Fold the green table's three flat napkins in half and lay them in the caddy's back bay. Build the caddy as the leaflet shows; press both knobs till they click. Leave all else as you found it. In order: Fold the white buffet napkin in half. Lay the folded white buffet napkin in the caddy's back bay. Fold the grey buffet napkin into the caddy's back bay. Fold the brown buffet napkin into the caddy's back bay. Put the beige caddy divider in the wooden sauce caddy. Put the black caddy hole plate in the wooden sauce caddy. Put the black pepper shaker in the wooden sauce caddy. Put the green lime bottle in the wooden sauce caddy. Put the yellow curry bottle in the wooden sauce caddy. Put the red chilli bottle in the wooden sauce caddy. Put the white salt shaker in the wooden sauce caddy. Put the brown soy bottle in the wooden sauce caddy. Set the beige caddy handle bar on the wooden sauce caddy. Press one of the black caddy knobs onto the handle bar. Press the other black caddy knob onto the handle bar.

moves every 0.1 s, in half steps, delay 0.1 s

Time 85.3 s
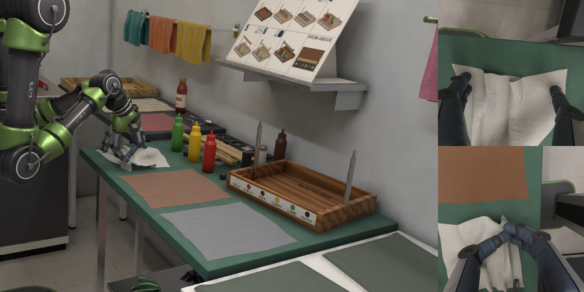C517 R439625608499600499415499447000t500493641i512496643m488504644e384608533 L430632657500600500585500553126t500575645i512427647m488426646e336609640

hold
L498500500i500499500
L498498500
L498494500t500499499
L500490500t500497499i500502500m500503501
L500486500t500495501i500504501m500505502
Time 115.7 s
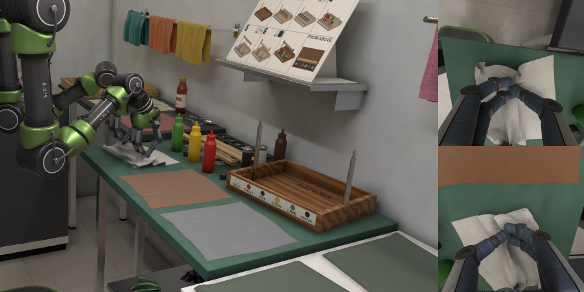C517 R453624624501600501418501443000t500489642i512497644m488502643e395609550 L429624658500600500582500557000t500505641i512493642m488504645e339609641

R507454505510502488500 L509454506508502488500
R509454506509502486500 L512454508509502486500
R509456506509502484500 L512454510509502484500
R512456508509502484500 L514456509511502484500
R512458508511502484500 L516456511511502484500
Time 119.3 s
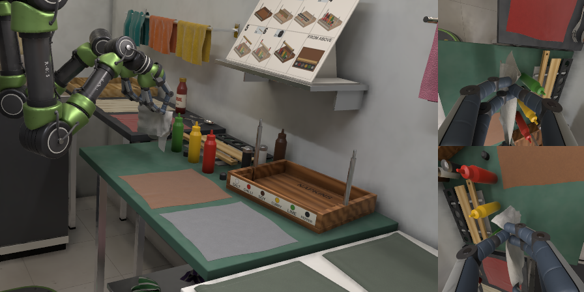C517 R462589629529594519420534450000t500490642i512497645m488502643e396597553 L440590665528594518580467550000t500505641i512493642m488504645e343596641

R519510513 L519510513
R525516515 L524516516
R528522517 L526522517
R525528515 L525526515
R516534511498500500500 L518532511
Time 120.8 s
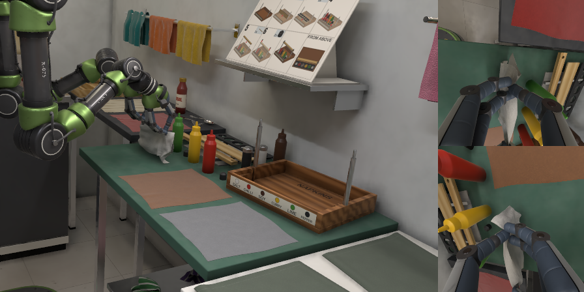C517 R464607631524596515419528449000t500490642i512497645m488502643e394597549 L442607667524596515581472551000t500505641i512493642m488504645e338597641

R470530482497500505500 L470528482495500505500
R469528480495500507500 L469528480495500507500
R469528480495500507500 L469528480495500507500
R469528480495500507500 L469528480497500507500
R470530482495500507500 L470530482495500507500
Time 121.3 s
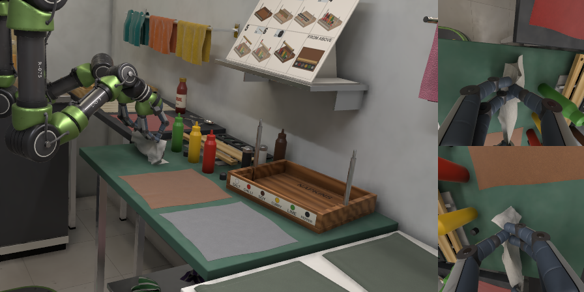C517 R458613627520597512418523448000t500490642i512497645m488502643e391597544 L436613663520597512582476552000t500505641i512493642m488504645e332597640

R470528482495500507500 L470530482495500507500
R470530482496500509500 L470530482495500507500
R472530481496500509500 L470530482496500509500
R472530481496500509500 L472530481496500509500
R472530481496500509500 L472530481494500509500
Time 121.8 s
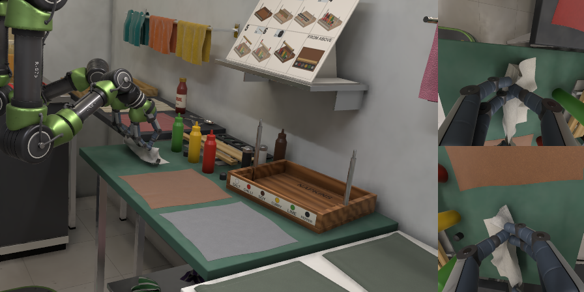C517 R453619624515598509417517448000t500490642i512497645m488502643e389597540 L431619660515598510583482552000t500505641i512493642m488504645e327597640

R470530482494500509500 L472532481494500509500
R470530482 L470532482493500507500
R472530483495500507500 L472530483495500507500
R474530483495500505500 L473528485497500507500
R477526486497500505500 L477526486497500505500
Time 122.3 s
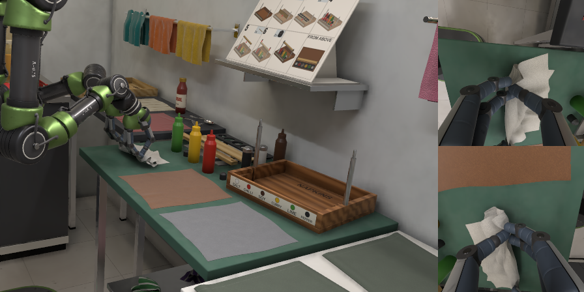C517 R447625620510599506416511447000t500490642i512497645m488502643e387596536 L426625656510599506584488553000t500505641i512493642m488504645e323596640

R482520489497500505500 L482520489
R486514491 L486514493498500502500
L491508494
hold
R498502498
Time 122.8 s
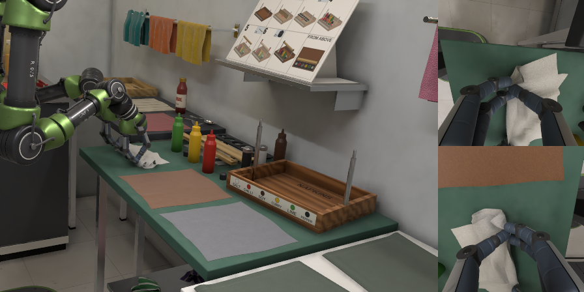C517 R445629619507600504416508447000t500490642i512497645m488502643e385596534 L423629654508600505584491553000t500505641i512493642m488504645e320596640

hold
hold
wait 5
R498498498502500498500 L502496502
L507490503
R498498498503500495500 L513484506498500502500
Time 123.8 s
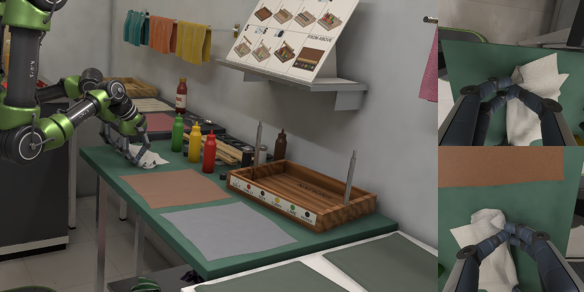C517 R445629619507600504416508447000t500490642i512497645m488502643e385596533 L423629654508600505584491553000t500505641i512493642m488504645e320596640

R498498498505500493500 L518480509
R498498498506500491500 L523480512497502505500
R498498498506502491500 L527482513497502505500
R496498499506500491500 L529490513497500505500
R495498497506500491500 L531494514497500505500
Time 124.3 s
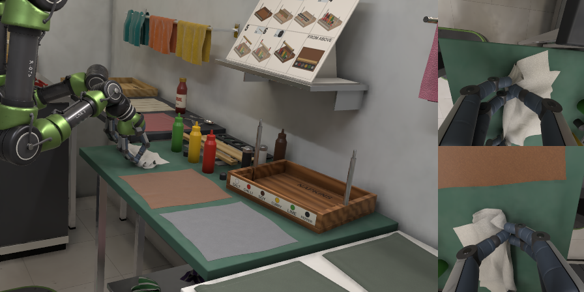C517 R444629619512599507416514448000t500490642i512497645m488502643e384595531 L426626656506600503585494553000t500505641i512493642m488504645e326596640

R493498497506500491500 L531500514495500507500
R493498497506500491500 L531502514495500507500
R493498497508500488500 L531508514
R493498497507500486500 L529510513497500505500
R493498495509500486500 L523514512
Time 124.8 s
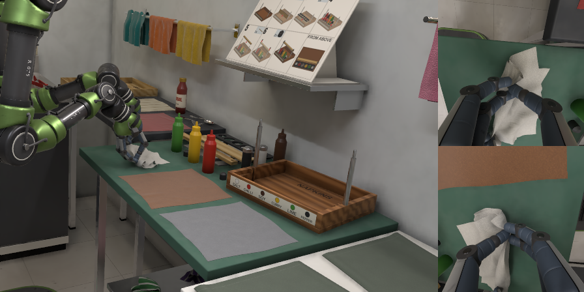C517 R444629618518598511417521448000t500490642i512497645m488502643e383594526 L432626659501600500585499553000t500505641i512493642m488504645e335597640

R493500495508500488500 L516516509
R495500497506500489500 L511516504
R495500497504500491500 L507514503t500487494
Rt500512495i500492495m500494498 Lt500492497i500505499m500508495
R495498497t500503500i500506499m500504501 Lt500502502i500498503m500494500
